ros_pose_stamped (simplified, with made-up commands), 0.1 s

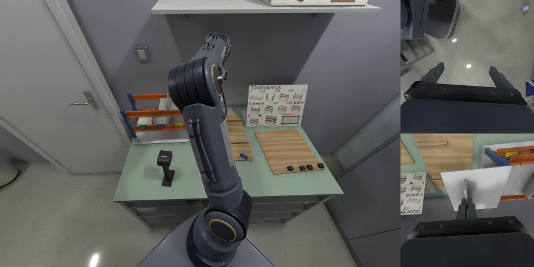R 454 -560 330, 24 -21 -95, 65 76 0, 3. L 90 441 253, 0 0 -100, -34 94 0, 110. Base. Head -45 48. Camera 27 -56 743, 47 -47 -75, -71 -71 0
right_pose: {position: {x: 0.4544, y: -0.5601, z: 0.3296}, orientation: {x: 0.344, y: 0.925, z: -0.055, w: 0.150}}
right_gripper: {position: 0.0026}
left_pose: {position: {x: 0.0902, y: 0.4408, z: 0.2525}, orientation: {x: -0.172, y: 0.985, z: -0.001, w: 0.002}}
left_gripper: {position: 0.1100}
base: {forward: 0.0000, left: 0.0000, turn_left: 0.000}
head: {pan: -0.787, tilt: 0.842}

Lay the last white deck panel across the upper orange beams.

right_pose: {position: {x: 0.4957, y: -0.5243, z: 0.3312}, orientation: {x: 0.343, y: 0.926, z: -0.054, w: 0.151}}
right_gripper: {position: 0.0000}
left_pose: {position: {x: 0.0901, y: 0.4407, z: 0.2525}, orientation: {x: -0.172, y: 0.985, z: -0.001, w: 0.002}}
head: {pan: -0.784, tilt: 0.842}
